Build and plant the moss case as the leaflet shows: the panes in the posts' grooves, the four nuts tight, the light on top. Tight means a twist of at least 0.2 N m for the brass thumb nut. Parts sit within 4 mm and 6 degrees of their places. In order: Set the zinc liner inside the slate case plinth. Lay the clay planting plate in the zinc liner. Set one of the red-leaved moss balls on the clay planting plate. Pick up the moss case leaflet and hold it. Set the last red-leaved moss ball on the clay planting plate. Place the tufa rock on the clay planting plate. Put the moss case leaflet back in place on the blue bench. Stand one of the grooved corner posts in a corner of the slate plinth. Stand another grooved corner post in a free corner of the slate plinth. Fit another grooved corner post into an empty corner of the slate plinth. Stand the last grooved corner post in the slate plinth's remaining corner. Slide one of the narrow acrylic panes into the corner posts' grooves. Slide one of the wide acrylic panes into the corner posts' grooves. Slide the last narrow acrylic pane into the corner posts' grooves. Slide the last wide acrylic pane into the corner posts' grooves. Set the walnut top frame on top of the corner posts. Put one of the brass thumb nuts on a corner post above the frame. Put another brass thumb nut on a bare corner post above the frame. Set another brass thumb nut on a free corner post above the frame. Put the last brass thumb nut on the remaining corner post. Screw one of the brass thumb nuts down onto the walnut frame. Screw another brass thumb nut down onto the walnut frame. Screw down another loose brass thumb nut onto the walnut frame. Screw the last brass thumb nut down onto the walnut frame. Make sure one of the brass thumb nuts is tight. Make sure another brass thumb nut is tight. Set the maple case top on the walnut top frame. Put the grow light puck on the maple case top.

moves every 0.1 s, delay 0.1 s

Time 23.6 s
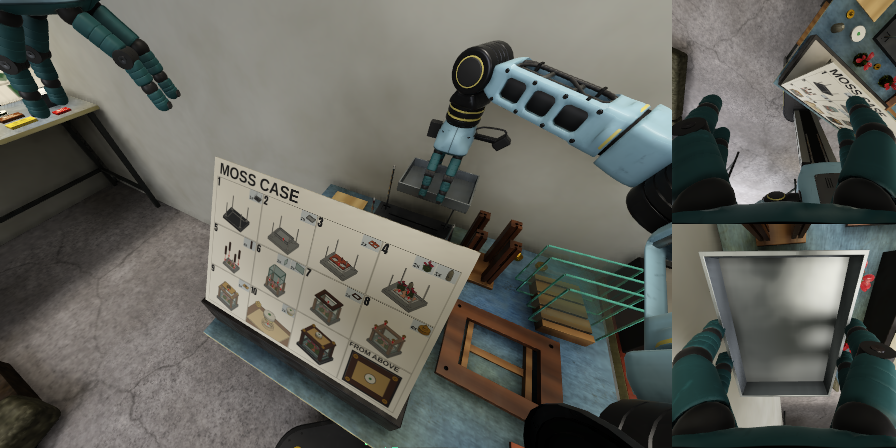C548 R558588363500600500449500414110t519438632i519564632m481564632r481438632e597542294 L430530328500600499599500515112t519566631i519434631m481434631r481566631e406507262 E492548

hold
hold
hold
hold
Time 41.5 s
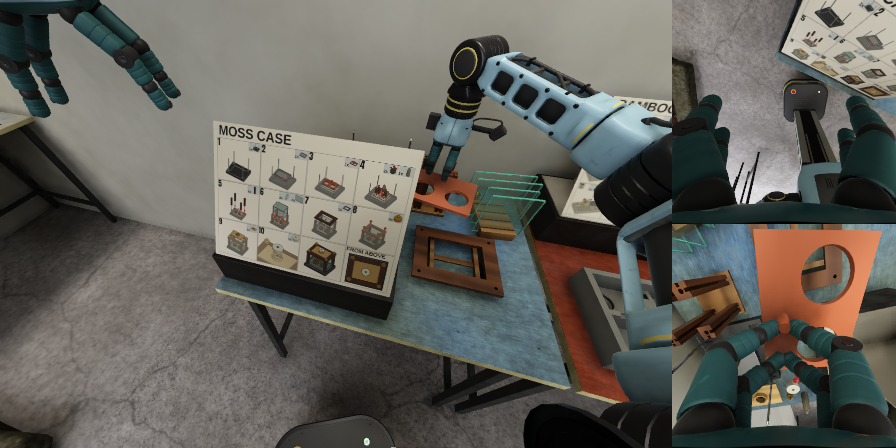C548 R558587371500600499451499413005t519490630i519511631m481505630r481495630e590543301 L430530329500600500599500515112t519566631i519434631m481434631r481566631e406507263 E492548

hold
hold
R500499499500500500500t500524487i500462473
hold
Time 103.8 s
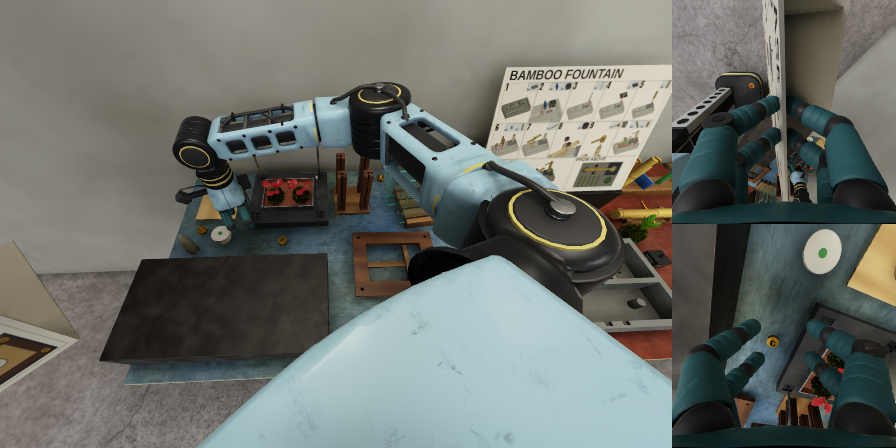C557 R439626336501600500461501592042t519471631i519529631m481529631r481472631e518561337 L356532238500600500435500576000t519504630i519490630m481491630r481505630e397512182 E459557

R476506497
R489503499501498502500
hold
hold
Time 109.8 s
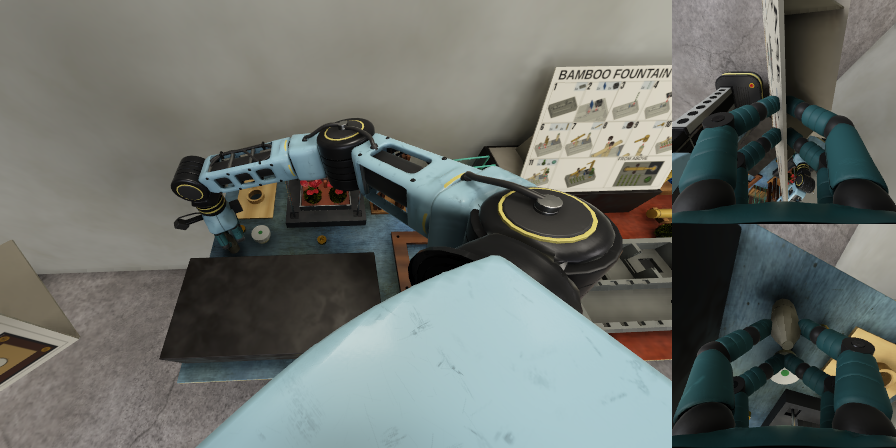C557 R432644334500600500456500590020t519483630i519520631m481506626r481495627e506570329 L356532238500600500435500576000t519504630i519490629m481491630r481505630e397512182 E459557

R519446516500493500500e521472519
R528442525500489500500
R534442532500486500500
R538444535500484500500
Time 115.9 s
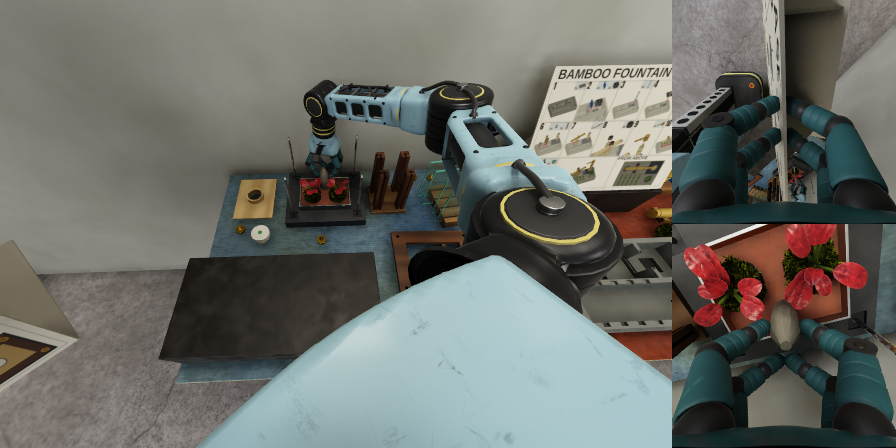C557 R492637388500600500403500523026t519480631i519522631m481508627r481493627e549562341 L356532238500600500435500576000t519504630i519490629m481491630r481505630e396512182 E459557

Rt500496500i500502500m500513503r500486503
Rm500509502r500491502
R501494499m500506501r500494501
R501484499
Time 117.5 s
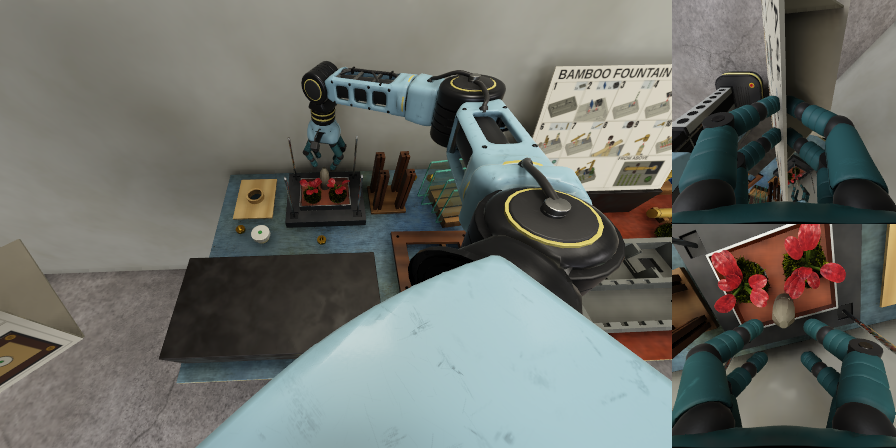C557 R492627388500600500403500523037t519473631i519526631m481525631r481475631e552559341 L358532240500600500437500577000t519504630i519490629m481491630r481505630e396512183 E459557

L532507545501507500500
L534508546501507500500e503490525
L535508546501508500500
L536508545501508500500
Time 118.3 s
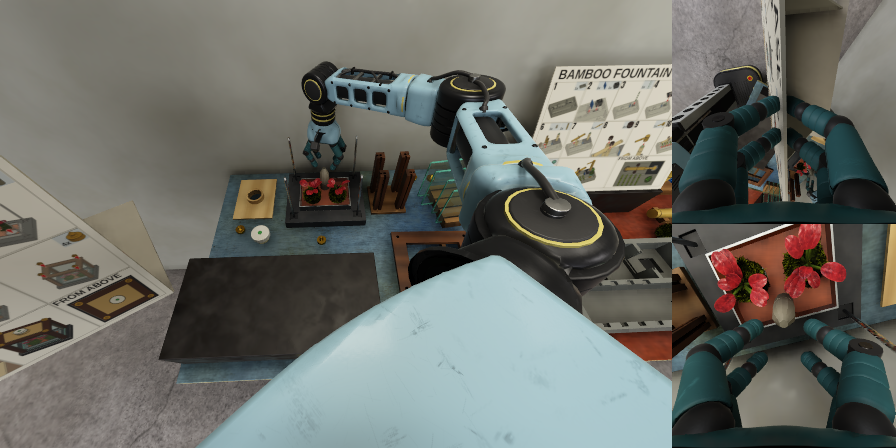C557 R492627388500600500403500523037t519473631i519526631m481525631r481475631e552559340 L379538268499600500451500587000t519504630i519490629m481491630r481505630e398507198 E459557

L551502527500509500500e511490521
L554501523501510500500e512490519
L555500520501510500500t500492497m500516492r500483491e512491517
L556499517501510499500e512491517
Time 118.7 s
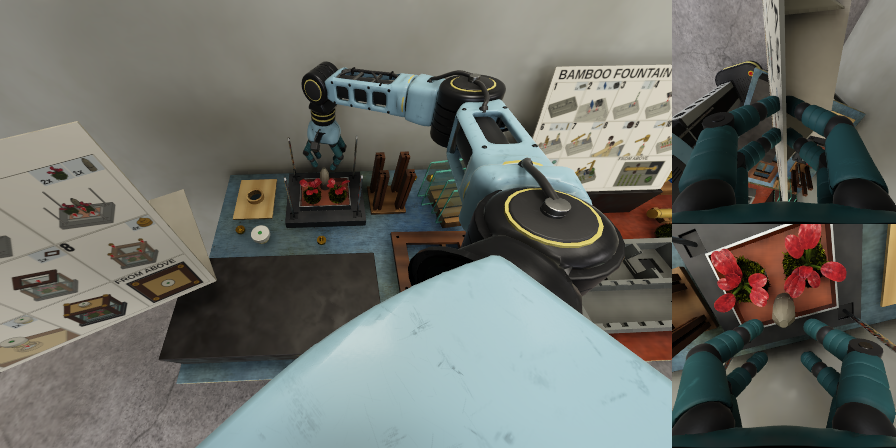C557 R492628388500600500403500523037t519473631i519526631m481525631r481475631e552559340 L395539278499600499460500592000t519504630i519490629m481491630r481505630e401504204 E459557

L556498515500510499500e513490518
L556499513500510499500e514491517
L558499509500510500500
L558500505501510500500
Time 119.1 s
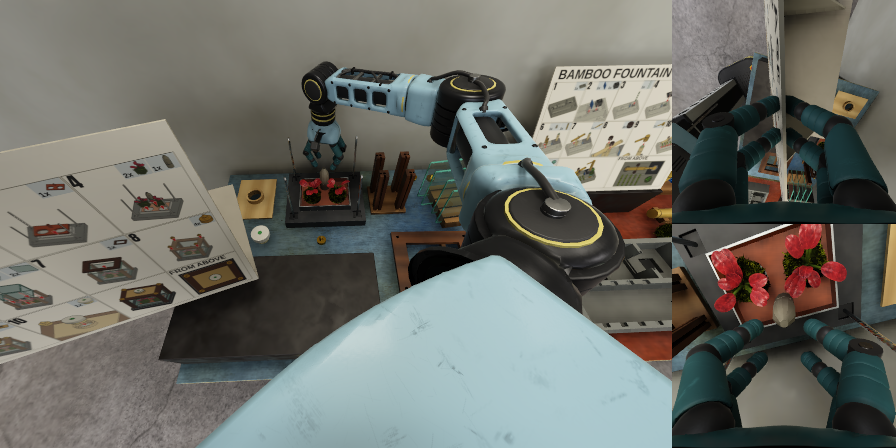C557 R492628388500600500403500523037t519473631i519526631m481525631r481475631e551559340 L412540284500600499470501596000t519504630i519490629m481491630r481505630e405501209 E459557

L559500499501510500500
L558500494501509499500
L557501488500509499500
L556501484500508499500
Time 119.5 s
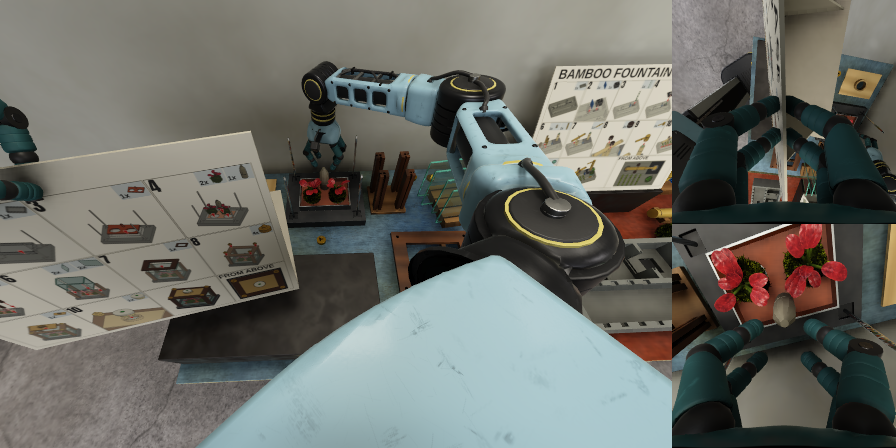C557 R492627388500600500403500523037t519473631i519526631m481525631r481475631e551559340 L431540285499600500481500598000t519504630i519490629m481491630r481505630e410498213 E459557

L555502481500508499500e514490500
L555502479500508499500e515489499
L555503478500508499500e516489500
L553505478500508499500
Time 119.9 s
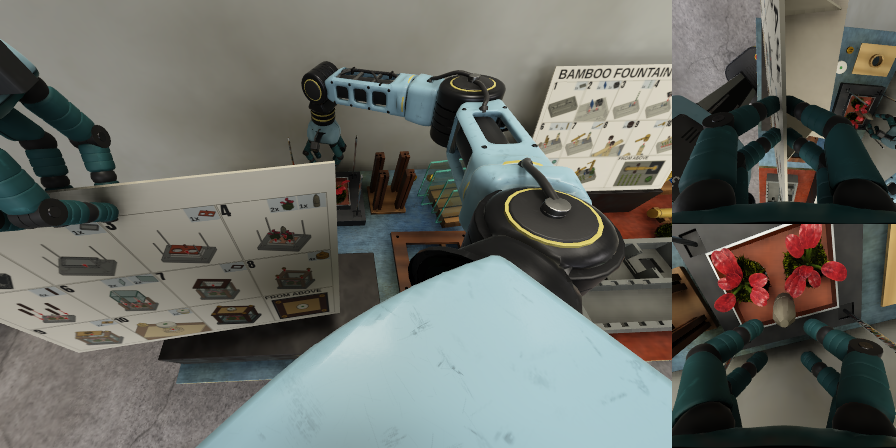C557 R492627388500600500403500523037t519473631i519526631m481525631r481475631e551559340 L449541280499600500490500600000t519504630i519490629m481491630r481505630e414494213 E459557

L545510481500507499500
L535515485500505499500
L523519490
L513520493500502499500
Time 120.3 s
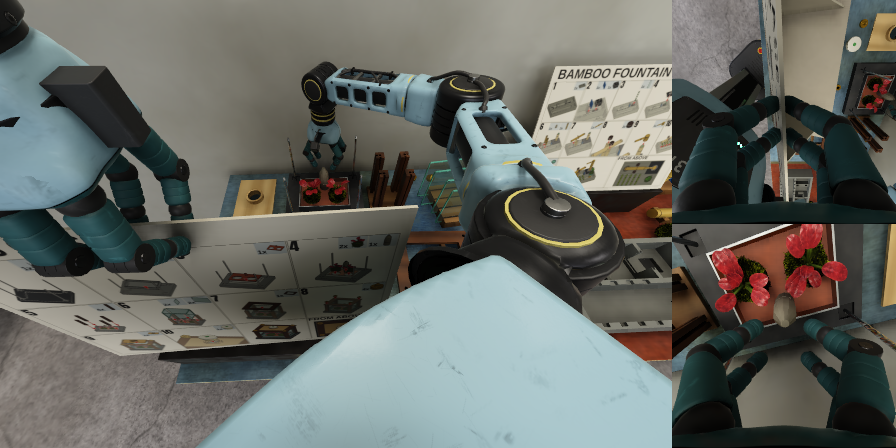C557 R492628388500600500403500523037t519473631i519526631m481525631r481475631e551559340 L464544275499600500498500600000t519504630i519489630m481491630r481505630e418492214 E459557

L506520495
L503518496
L501513497
hold
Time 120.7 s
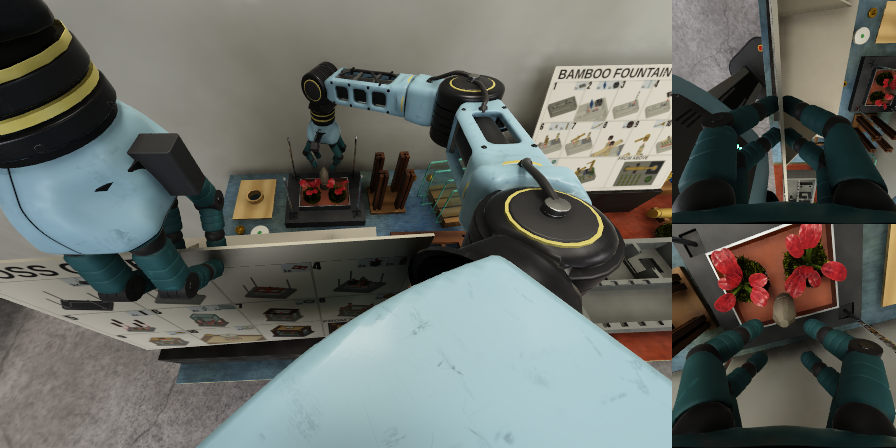C557 R492628388500600500403500523037t519473631i519526631m481525631r481475631e551559340 L468551273500600500499500600000t519503630i519489630m481491630r481505630e418492215 E459557

hold
hold
hold
hold
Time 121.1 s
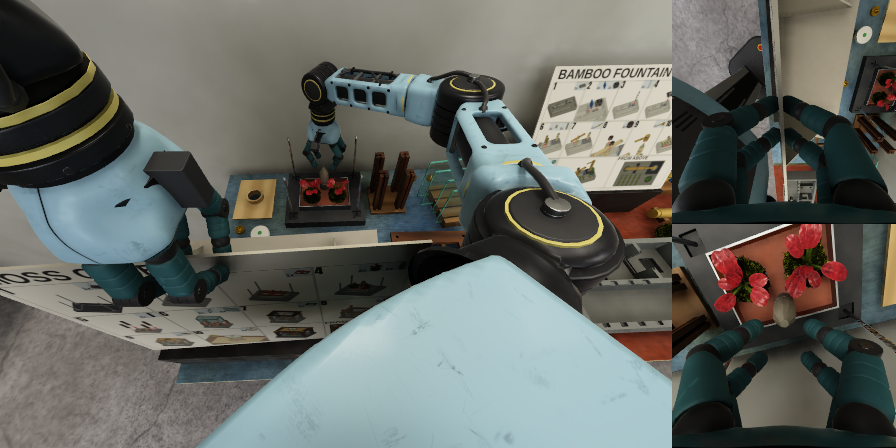C557 R492628388500600500403500523037t519473631i519526631m481525631r481475631e551559340 L468553273500600500499500600000t519503630i519489630m481491630r481505630e418493215 E459557

hold
L498499497
hold
hold
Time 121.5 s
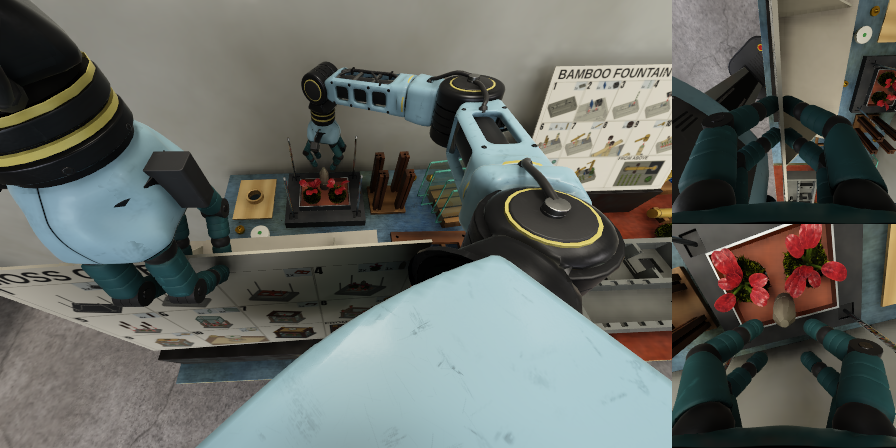C557 R492628388500600500403500523037t519473631i519526631m481525631r481475631e551559340 L468553273500600500499500600000t519503630i519489630m481491630r481505630e418493215 E459557

hold
hold
L500507498500501501500
L500515498
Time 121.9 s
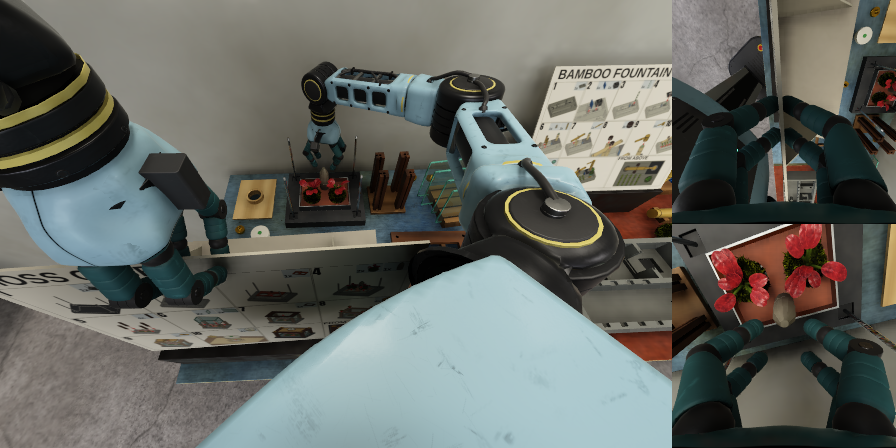C557 R492628388500600500403500523037t519473631i519526631m481525631r481475631e551559340 L467553273500600500499500600000t519503630i519489630m481491630r481505630e418493215 E459557

L500522498e500502504
L500523499e500502505
L499521504e501502509
L500518510e502503513
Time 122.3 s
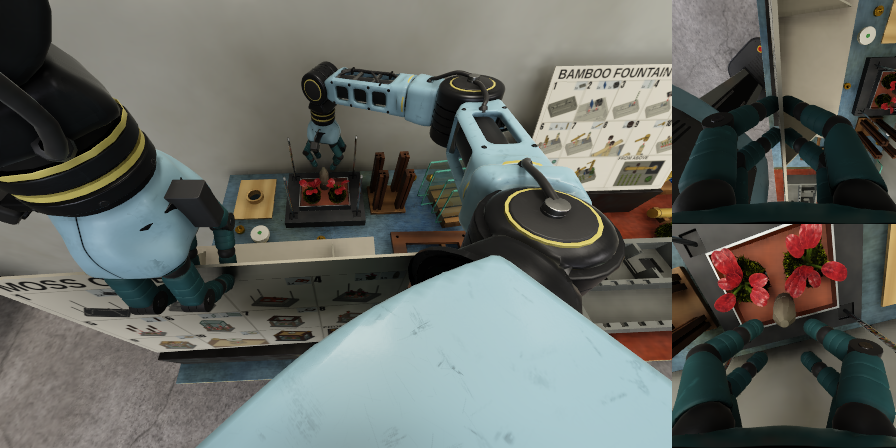C557 R492628388500600500403500523037t519473631i519526631m481525631r481475631e551559340 L467559273499600500500500600000t519503630i519489630m481491630r481505630e418493216 E459557

L500513517
L499509521
L499506523
L499506523
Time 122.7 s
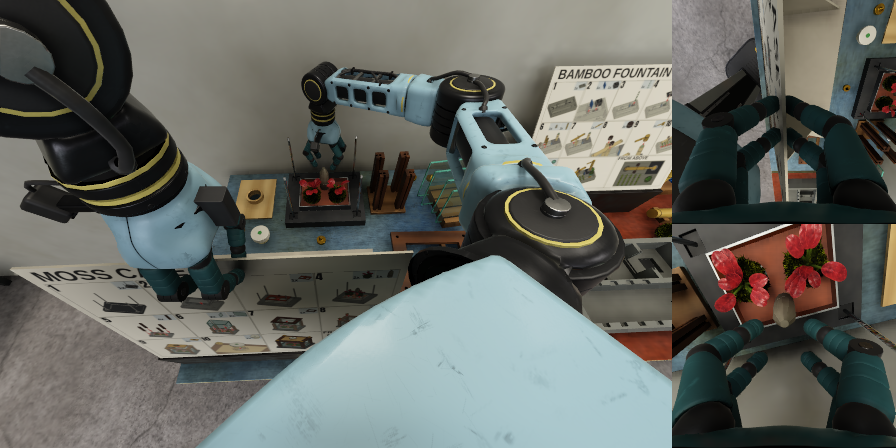C557 R492628388500600500403500523037t519473631i519526631m481525631r481475631e551559340 L467564278499600499500501600000t519504630i519489630m481491630r481505630e419494221 E459557

L499507523
L500508523
L500508522
L500509521t500492495i500513494
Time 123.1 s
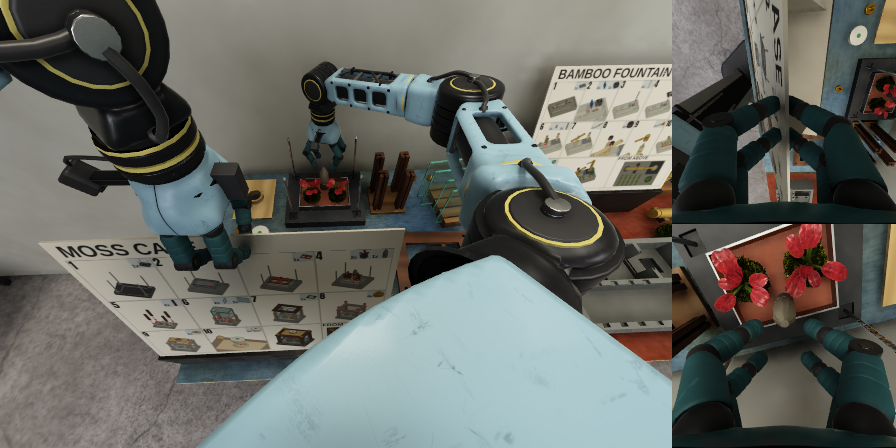C557 R492628388500600500403500523037t519473631i519526631m481525631r481475631e551559340 L467567286499600499500501600000t519504630i519490629m481491630r481505630e421496227 E459557

L499508518
L499507514
L499506510
L500505508
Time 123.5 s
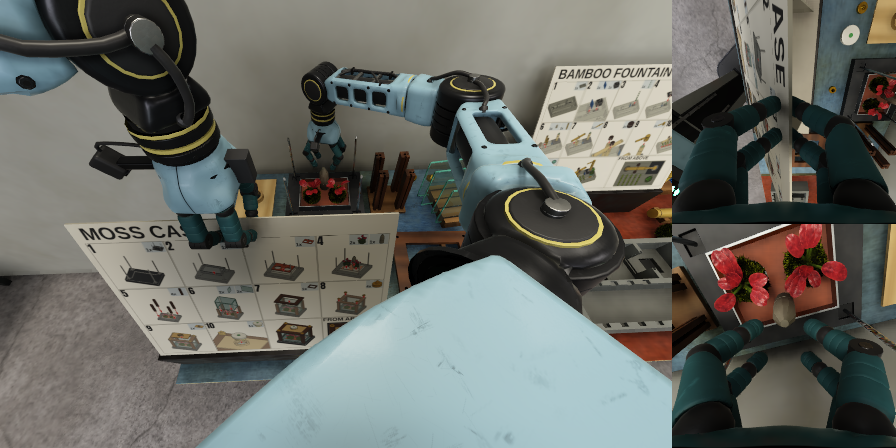C557 R492628388500600500403500523037t519473631i519526631m481525631r481475631e551559340 L467569293499600499500501600000t519505630i519490629m481492630r481506630e423499232 E459557

L500505508
L500505509
L500505509t500490495i500511495m500515493r500482489
L500504508
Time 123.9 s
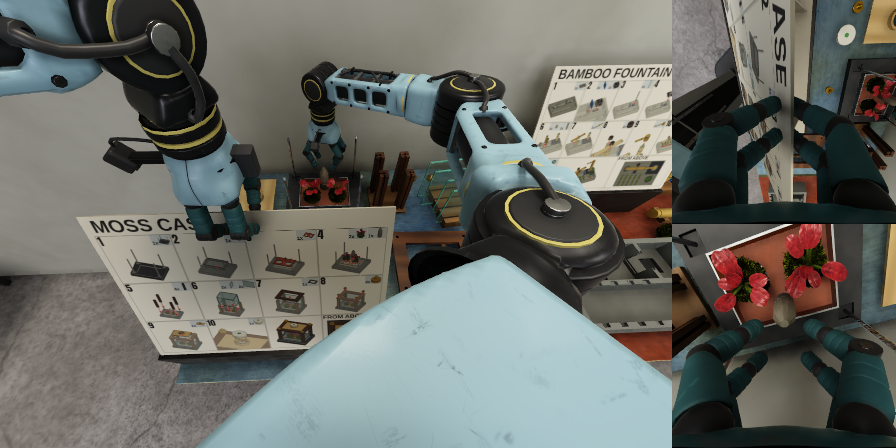C557 R492628388500600500403500523037t519473631i519526631m481525631r481475631e551559340 L467571297500600499500501600000t519505630i519490629m481492630r481506631e424500235 E459557

L500503505
hold
hold
hold
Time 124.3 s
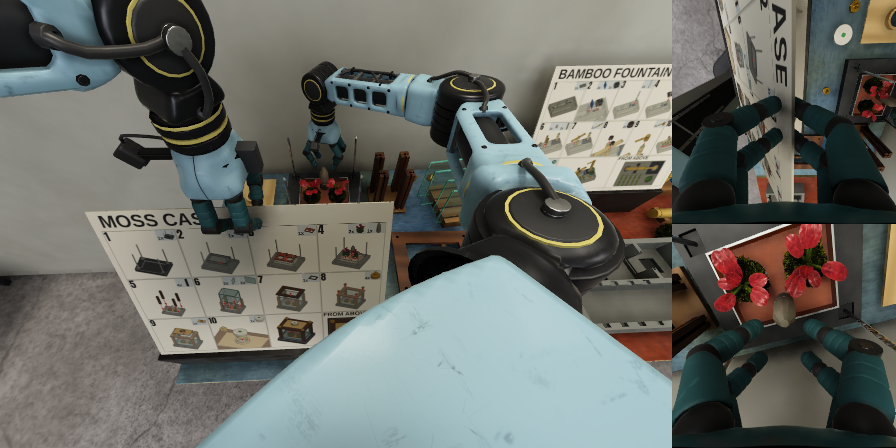C557 R492628388500600500403500523037t519473631i519526631m481525631r481475631e551559340 L467572299500600499500501600000t519505630i519490629m481492630r481507630e425501237 E459557

hold
L500499498500500500500
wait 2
Li500511496m500514494r500480489
L500500498t500494497i500506498m500509497r500488494
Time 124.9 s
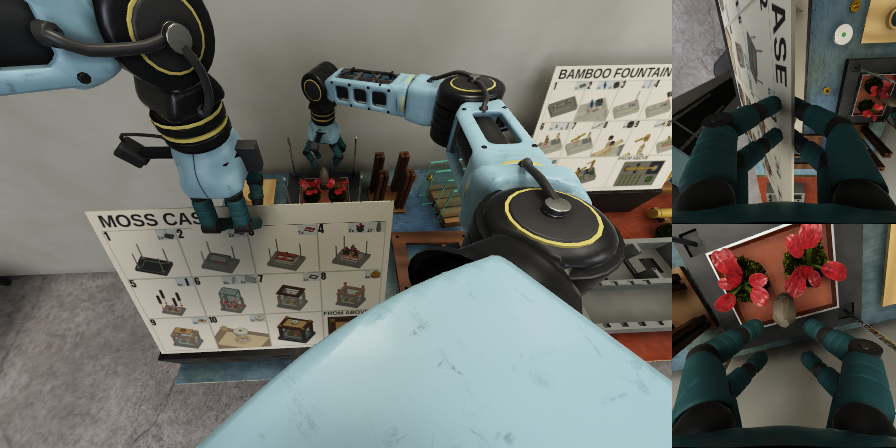C557 R492628388500600500403500523037t519473631i519526631m481525631r481475631e551559340 L467572299500600499500501600000t519505630i519490629m481492630r481507630e425502237 E459557

Lt500499499i500501499m500501499r500498499
Lt500502500i500498500m500498500r500502500
Lt500503500i500496500m500496500r500503500
Lt500509500i500491501m500492501r500509500
Lt500519500i500483502m500483501r500518500
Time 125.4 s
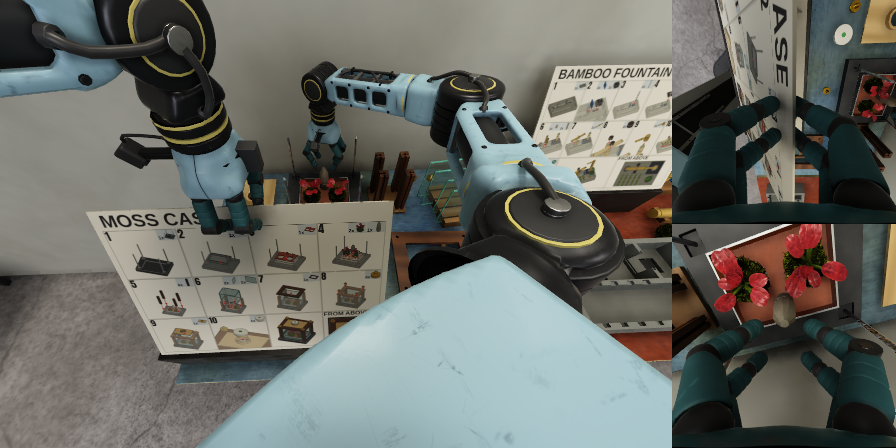C557 R492628388500600500403500523037t519473631i519526631m481525631r481475631e551559340 L467572299500600499500501600005t519509631i519488629m481489630r481510631e425501237 E459557

Lt500520500i500488502m500488501r500519499
Lt500510500i500494501r500510499
Lt500501500m500497500r500502500
hold
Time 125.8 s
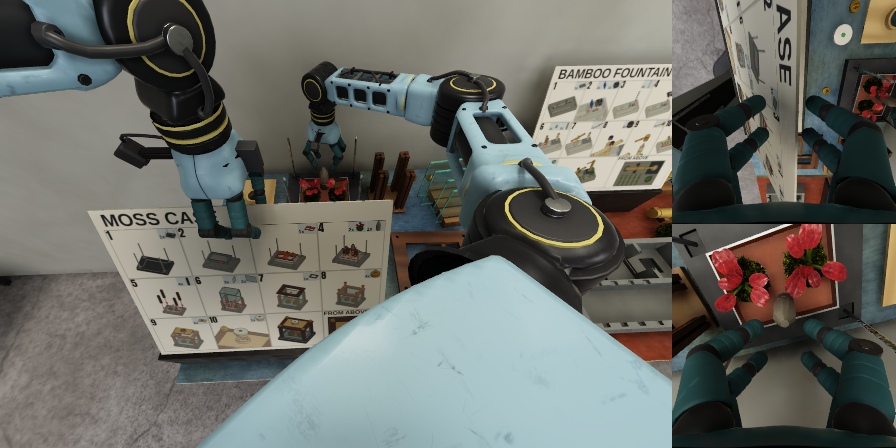C557 R492628388500600500403500523037t519473631i519526631m481525631r481475631e551559340 L467572299500600499500501600035t519526631i519475631m481476631r481527631e425501237 E459557

Lt500498500
Lr500499500
L500496498
L500486498501500500500
L500475498
L500469498
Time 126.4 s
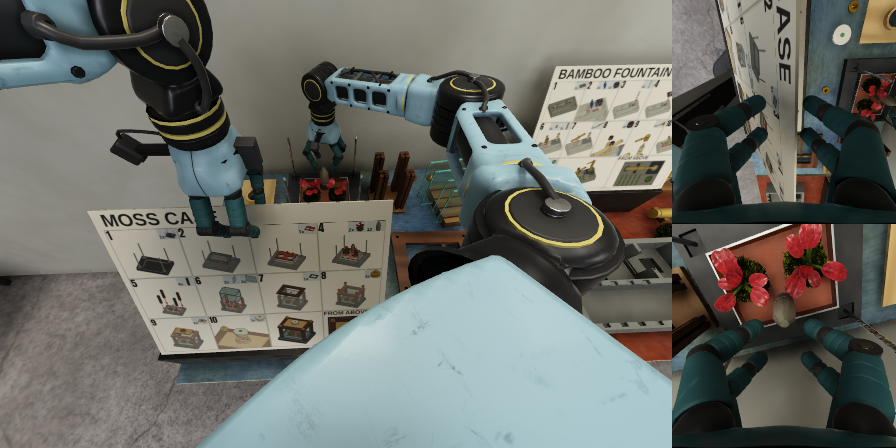C557 R492628388500600500403500523037t519473631i519526631m481525631r481475631e551559340 L467570299500600499500501600034t519525631i519475631m481475631r481526631e425501237 E459557

L500470498
L500480498
hold
hold
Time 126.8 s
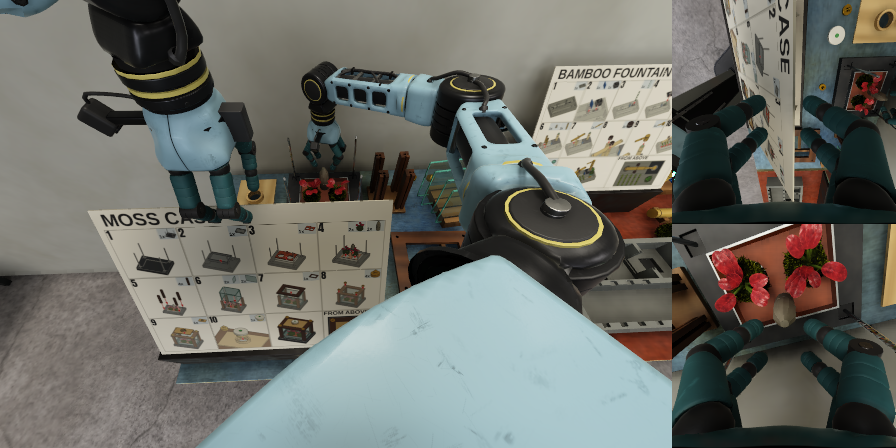C557 R492628388500600500403500523037t519473631i519526631m481525631r481475631e551559340 L467561299500600500500500600034t519525631i519475631m481475631r481525631e425499235 E459557

hold
hold
R503490490t500509501i500494500m500492501r500504501 L498488498t500496500i500505500m500505500r500495500
R506481480t500510501m500491501 L493477498500498500500
R510468467t500505500i500494500m500496500r500504500 L476473497501495500500t500496500r500495500
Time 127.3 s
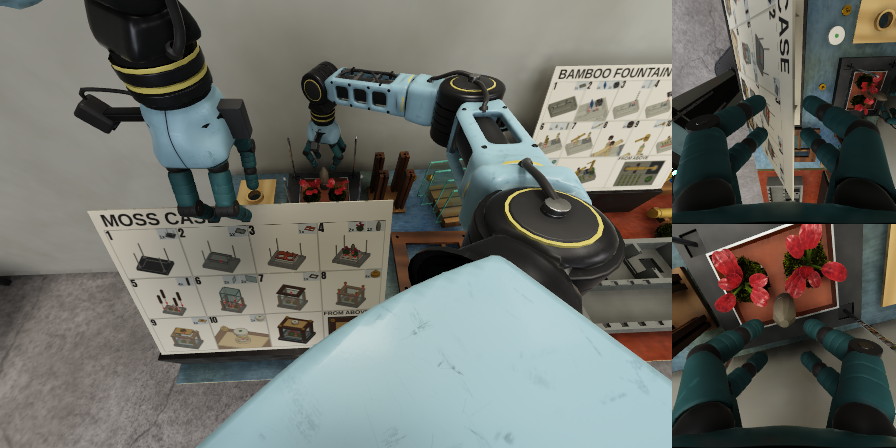C557 R492627387500600500403500523034t519475631i519525631m481524631r481475631e551559340 L467560299500600500500500600032t519524631i519476631m481476631r481525631e425499235 E459557

R513459456t500503500i500494500m500496500r500505500 L457479496500492500500t500496500i500505500m500504500r500495500
R515451448t500503499i500497499m500497499r500503499 L439490495500489500500t500496500m500504500r500495500
R515446444499500500500t500509497i500491496m500489496r500510496 L428499496500487500500t500499499r500497499e471505480
R516444443t500503499i500496499m500497499r500504499 L423503496500486500500t500494498i500509497m500509497r500491497e472507480
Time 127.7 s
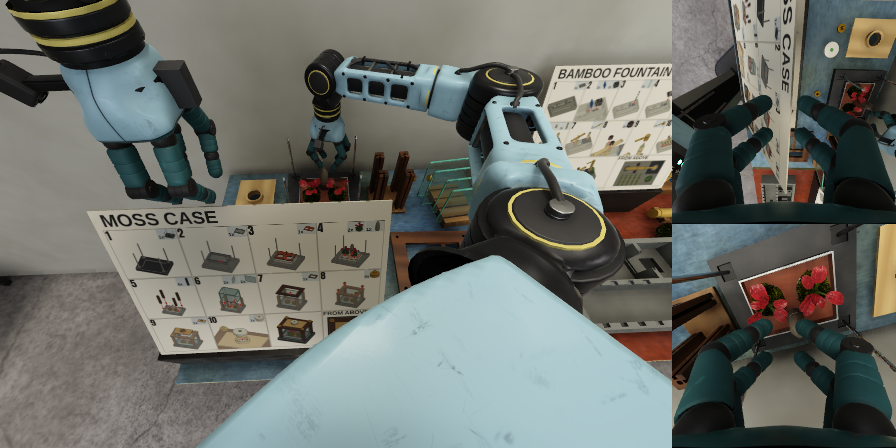C557 R495616375500600501403499523019t519483631i519518631m481518631r481480631e562555338 L456553299500600500493500600020t519519631i519482631m481481631r481518631e420499230 E459557

R516444444t500498501i500500501m500501501r500501501 L421504496500486500500t500498500i500503499m500503499r500497499
R517446446m500504502 L421504495500486501500t500494499i500509497m500508497r500491497
R516448449 L421505495500486501500t500503501i500497501m500497501r500503501
R513456458 L422511495500485501500t500502501i500496502m500496502r500504502
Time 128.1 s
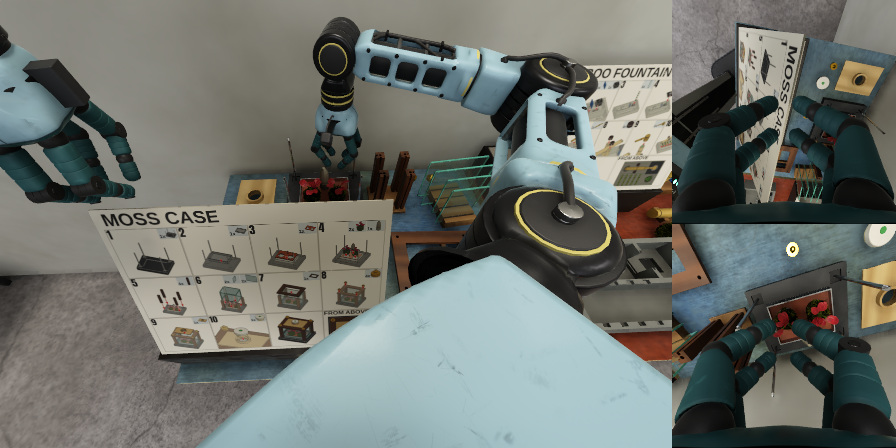C557 R500598358499600501403499523015t519484631i519516631m481515631r481484631e573550334 L431554299501600500478500597011t519515630i519488629m481487629r481512629e411501224 E459557

R509467467 L424519495500486501500
R506480480 L429531496500487501500i500497501
L434542497500488501500e481520498
L442552497500489501500
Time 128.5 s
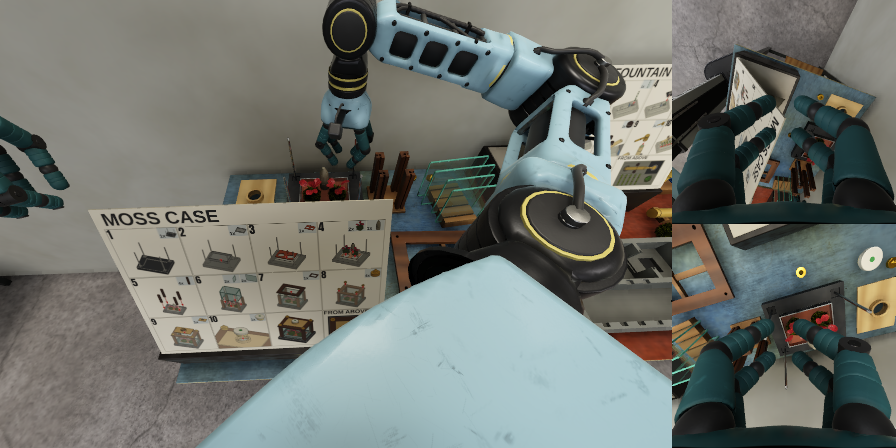C557 R504586347499600500403499523017t519484631i519516631m481516631r481483631e577548332 L406559298501600500463500593016t519517631i519484631m481484631r481516631e403507221 E459557

R500498498 L448558497500490501500e479530501
L453559496501491501500e479534503
R500499498 L458556497501492501500
L465547497501494501500
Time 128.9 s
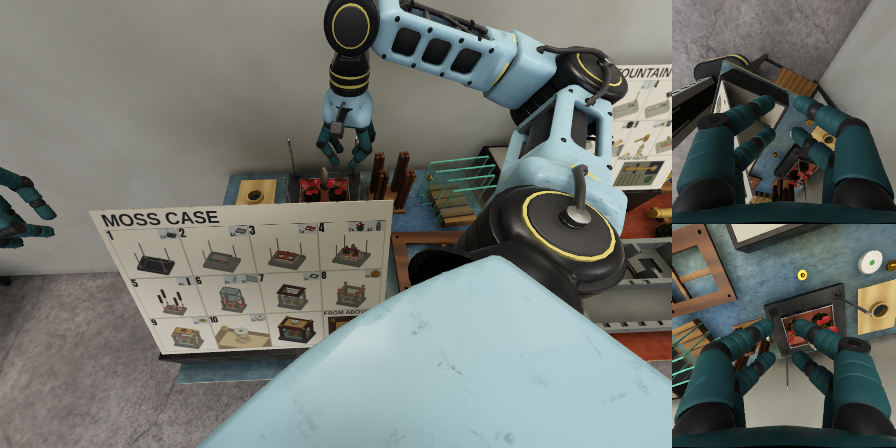C557 R504585346500600500403500523017t519484631i519516631m481516631r481483631e577548331 L388577297501600500452501588017t519517631i519484631m481483631r481516631e397516221 E459557

L474536498501495501500
L484523498
Le496510502
L498504499500500501500
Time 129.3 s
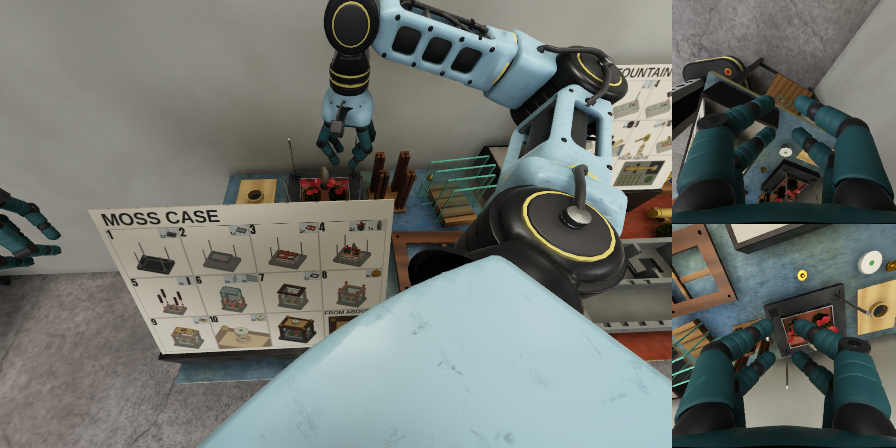C557 R504585346500600499403500523017t519484631i519516631m481516631r481483631e578548331 L379590297501600500446500584017t519517631i519484631m481483631r481516631e394523222 E459557

hold
hold
hold
hold
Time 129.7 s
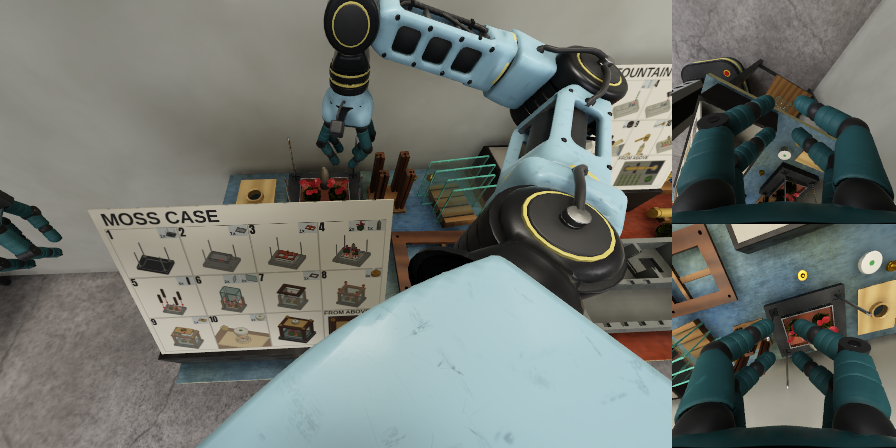C557 R504585346500600499403500523017t519484631i519516631m481516631r481483631e578548331 L378591297500600500446500584017t519517631i519484631m481483631r481516631e393524222 E459557

hold
R500499498 L501499499
hold
R499499498
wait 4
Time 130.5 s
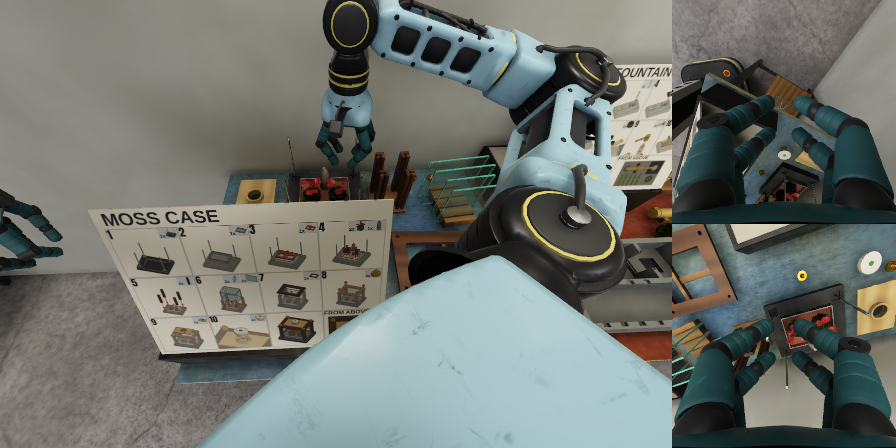C557 R504585346500600499403500523017t519484631i519516631m481516631r481483631e577548332 L378591297500600500446500584017t519517631i519484631m481483631r481516631e393524222 E459557

B500501493
B499502482
B498503469
B497505457
B496506446
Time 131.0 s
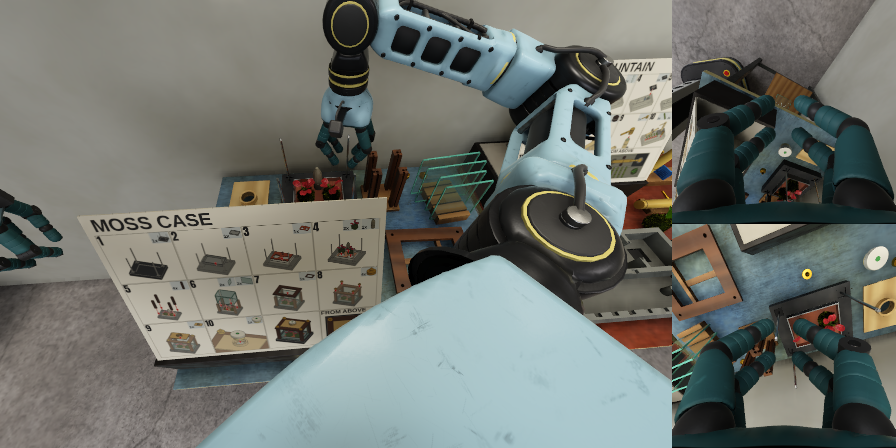C557 R504585346500600499403500523017t519484631i519516631m481516631r481483631e578548331 L378591297500600500446500584017t519517631i519484631m481483631r481516631e393524222 E459557

B495507437
B495507430
B495508425
B495509423
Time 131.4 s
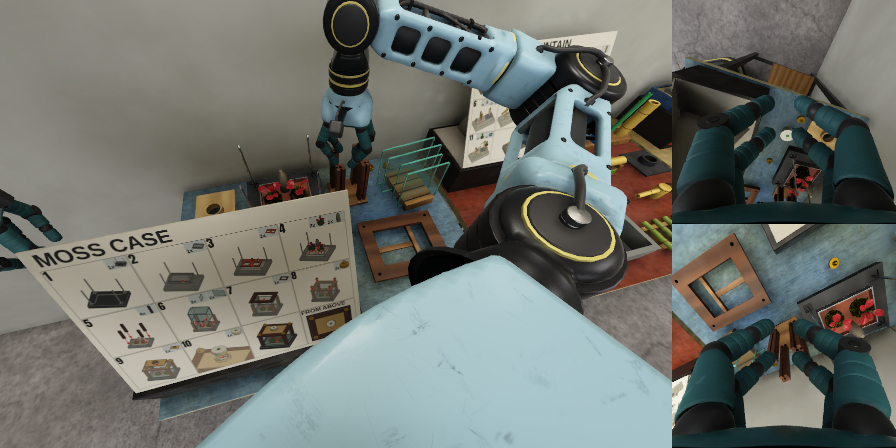C557 R504585346500600499403500523017t519484631i519516631m481516631r481483631e577548331 L378591297500600500446500584017t519517631i519484631m481483631r481516631e393524222 E459557

B495509423
R500499498 B495508425
B496507429
B496507436
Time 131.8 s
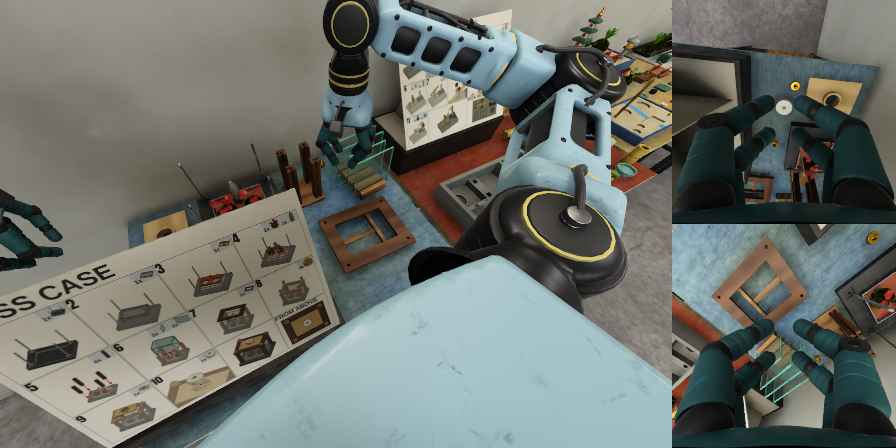C557 R504585346500600499403500523017t519484631i519516631m481516631r481483631e577548332 L378591297500600500446500584017t519517631i519484631m481483631r481516631e393524222 E459557

B496506444
B497505455
B498504467
B498502480
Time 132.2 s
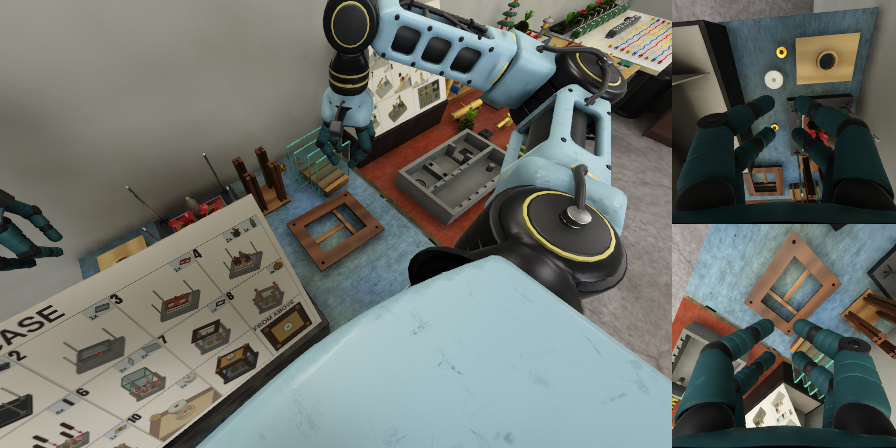C557 R504585346500600499403500523017t519483631i519516631m481516631r481483631e577548331 L378591297500600500446500584017t519517631i519484631m481483631r481516631e393524222 E459557

B499501490
B501501491
B502502482
B503503468
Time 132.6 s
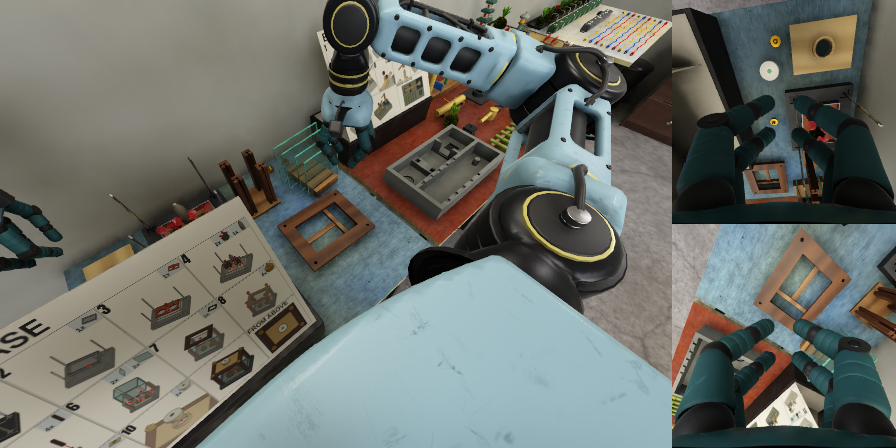C557 R504585346500600499403500523017t519483631i519516631m481516631r481483631e577548332 L378591297500600500446500584017t519517631i519484631m481483631r481516631e393524222 E459557

B504505455
B505506444
B505506435
B506507429
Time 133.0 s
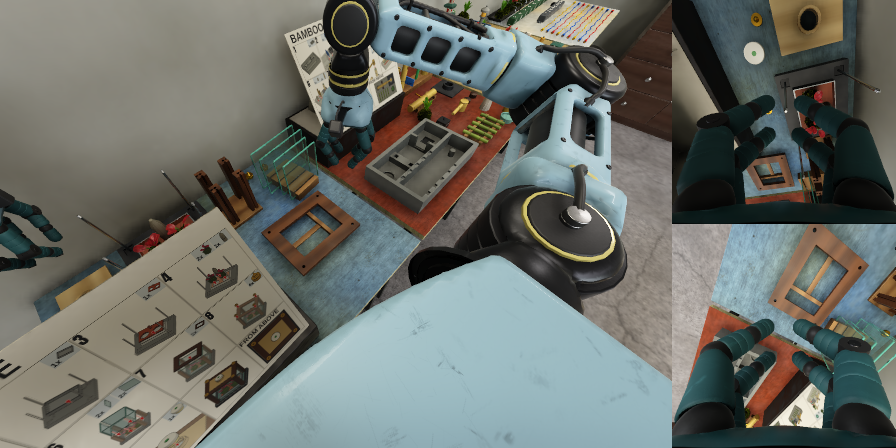C557 R504585346500600499403500523017t519484631i519516631m481516631r481483631e577548332 L378591297500600500446500584017t519517631i519484631m481483631r481516631e393524222 E459557

B506508425
B507508423
B507507423
B507507426
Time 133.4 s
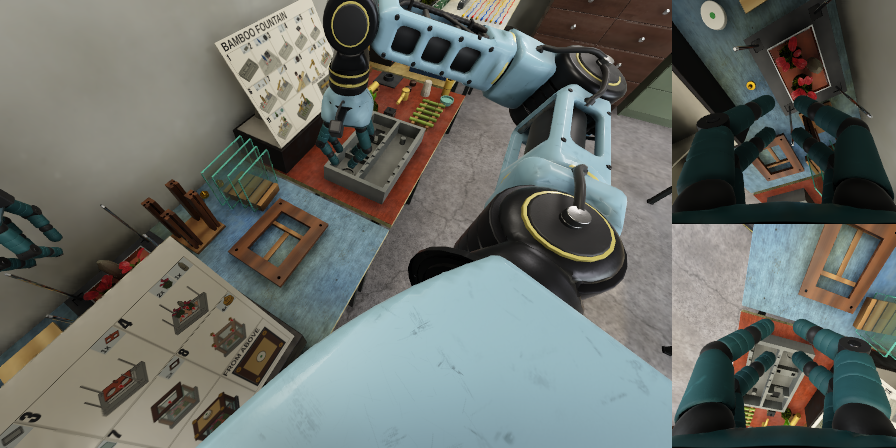C557 R504585346500600499403500523017t519483631i519516631m481516631r481483631e577548331 L378591297500600500446500584017t519517631i519484631m481483631r481516631e393524222 E459557

B506507431
B505506439
B504505449
B503504460
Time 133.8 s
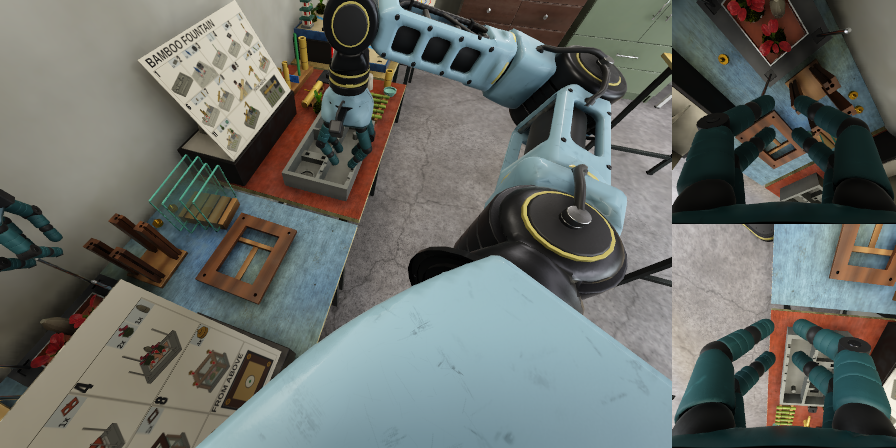C557 R504585346500600499403500523017t519483631i519516631m481516631r481483631e577548331 L378591297500600500446500584017t519517631i519484631m481483631r481516631e393524222 E459557

B502503472
B501501486
hold
hold
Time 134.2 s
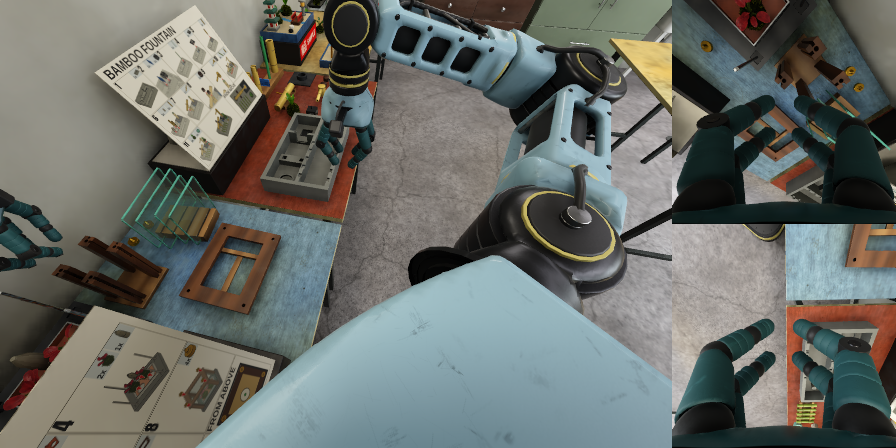C557 R504585346500600499403500523017t519483631i519516631m481516631r481483631e577548331 L378591297500600500446500584017t519517631i519484631m481483631r481516631e393524222 E459557

hold
hold
L500502498
L496513496
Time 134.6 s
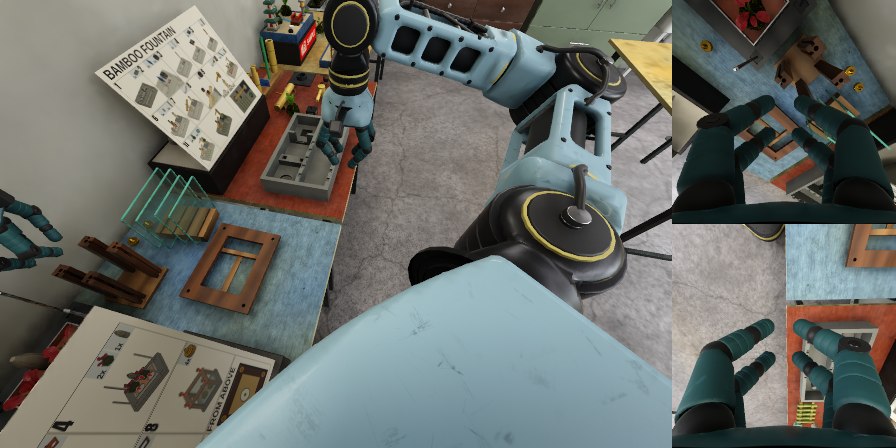C557 R504585346500600499403500523017t519483631i519516631m481516631r481483631e577548332 L378591297500600500446500584017t519517631i519484631m481483631r481516631e393524222 E459557

L493527494500499500500
L493536494e491523500
L495538495
L497528497
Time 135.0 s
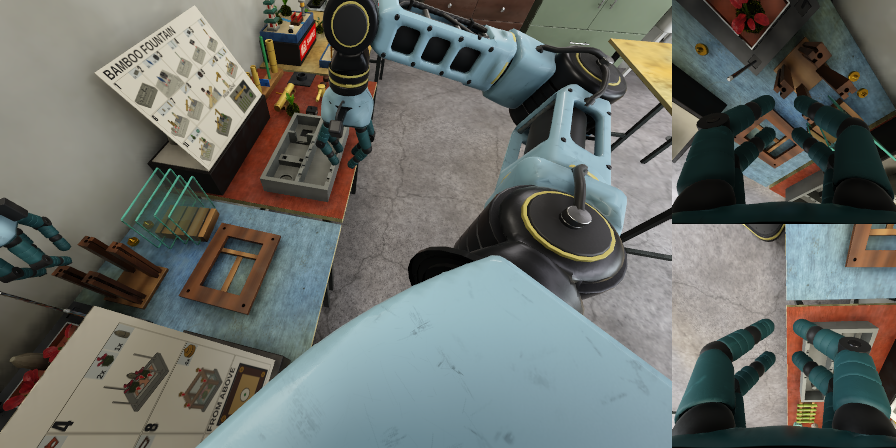C557 R504585346500600499403500523017t519483631i519516631m481516631r481483631e577548331 L376599296500600500446500584017t519517631i519484631m481483631r481516631e392527222 E459557

hold
hold
hold
hold
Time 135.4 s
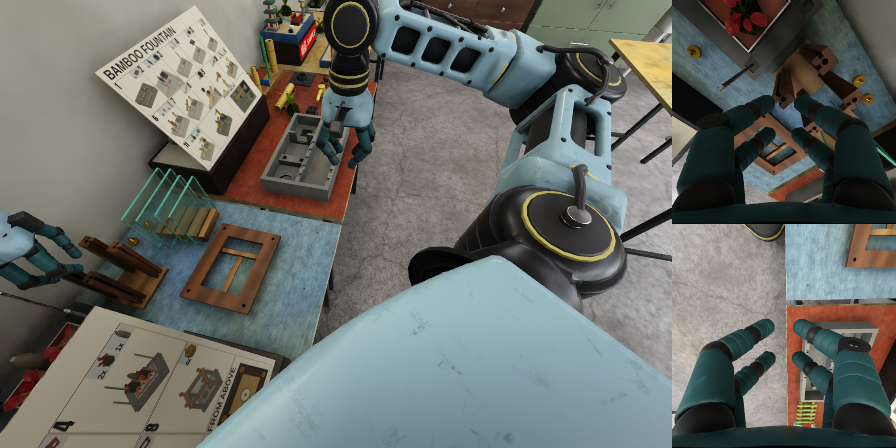C557 R504585346500600499403500523017t519483631i519516631m481516631r481483631e577548331 L376605296500600500446500584017t519517631i519484631m481483631r481516631e390531222 E459557

hold
L500512499
L501525499500499500500
L501541499
L501549499
